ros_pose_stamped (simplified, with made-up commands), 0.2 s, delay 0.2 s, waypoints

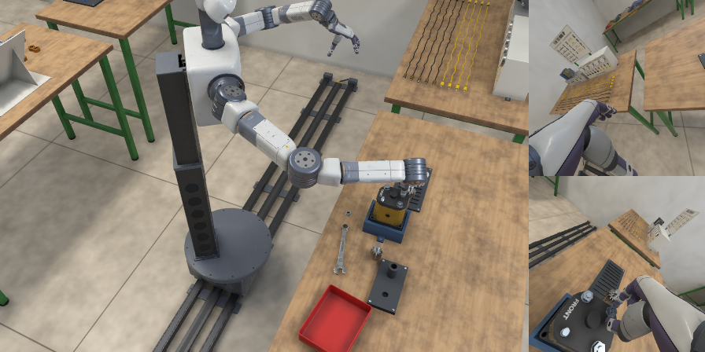R 618 -483 181, 0 -1 -100, 57 82 -1, 10, tips 17 29 124, 15 63 126, 7 45 62, -10 42 56, -22 42 51. L 591 205 297, 0 0 -100, -100 0 0, 96, tips 15 12 123, 21 -106 124, 4 -106 125, -13 -107 122, -28 -104 102. Base. Camera 10 -1438 1372, 9 68 -73, 99 -17 -3
right_pose: {position: {x: 0.6175, y: -0.4826, z: 0.1808}, orientation: {x: 0.300, y: 0.954, z: -0.005, w: 0.001}}
right_gripper: {position: 0.0103}
right_thumb: {thumb_x: 0.0173, thumb_y: 0.0289, thumb_z: 0.1242}
right_index: {index_x: 0.0153, index_y: 0.0631, index_z: 0.1256}
right_middle: {middle_x: 0.0067, middle_y: 0.0453, middle_z: 0.0623}
right_ring: {ring_x: -0.0097, ring_y: 0.0416, ring_z: 0.0562}
right_little: {little_x: -0.0219, little_y: 0.0423, little_z: 0.0509}
left_pose: {position: {x: 0.5909, y: 0.2047, z: 0.2975}, orientation: {x: 0.707, y: -0.707, z: 0.000, w: 0.000}}
left_gripper: {position: 0.0960}
left_thumb: {thumb_x: 0.0150, thumb_y: 0.0120, thumb_z: 0.1231}
left_index: {index_x: 0.0211, index_y: -0.1056, index_z: 0.1242}
left_middle: {middle_x: 0.0040, middle_y: -0.1062, middle_z: 0.1253}
left_ring: {ring_x: -0.0126, ring_y: -0.1069, ring_z: 0.1215}
left_little: {little_x: -0.0282, little_y: -0.1044, little_z: 0.1022}
base: {forward: 0.0000, left: 0.0000, turn_left: 0.000}

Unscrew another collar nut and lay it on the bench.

right_pose: {position: {x: 0.6149, y: -0.4818, z: 0.1814}, orientation: {x: 0.496, y: 0.868, z: 0.001, w: -0.001}}
right_gripper: {position: 0.0123}
right_thumb: {thumb_x: 0.0173, thumb_y: 0.0279, thumb_z: 0.1242}
right_index: {index_x: 0.0154, index_y: 0.0661, index_z: 0.1256}
right_middle: {middle_x: 0.0068, middle_y: 0.0453, middle_z: 0.0643}
right_ring: {ring_x: -0.0097, ring_y: 0.0406, ring_z: 0.0582}
right_little: {little_x: -0.0219, little_y: 0.0413, little_z: 0.0519}
left_pose: {position: {x: 0.5904, y: 0.2051, z: 0.2976}, orientation: {x: 0.707, y: -0.707, z: 0.000, w: 0.000}}
base: {forward: 0.0001, left: 0.0001, turn_left: 0.001}
